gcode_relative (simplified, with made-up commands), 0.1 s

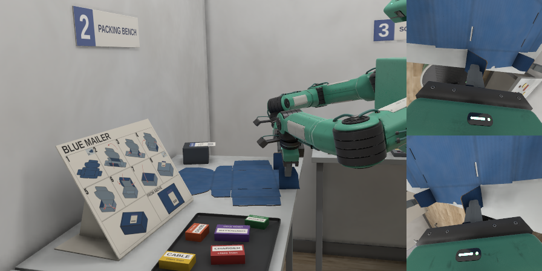R 486 -205 60, 1 44 -90, 0 -90 -44, 0. L 486 44 61, 0 -44 -90, 0 -90 44, 0. Base. Camera 641 1388 449, 9 -98 -19, -100 -9 -4

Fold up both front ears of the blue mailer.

T1 G91 G1 X-0.1 Y9.5 Z-6.0 A-1.9 B-0.1 C0.0 S0.4
T2 G91 G1 X0.1 Y-9.3 Z-5.9 A1.9 B0.0 C0.0 S0.0
